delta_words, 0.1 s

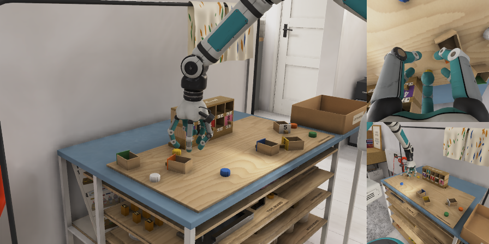R 26 410 1097, -4 100 6, -91 -6 40, 49, tips 0 -35 147, 33 -11 147, 24 33 147, 12 -17 93, -39 -13 147. Base. Camera 487, 0 30 96, 100 -1 0

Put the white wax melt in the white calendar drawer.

R left 37 near 46 tipnear 1 cw 1 tipright 1t500500499i500500500m500500500r500500500l500500499 B500500500
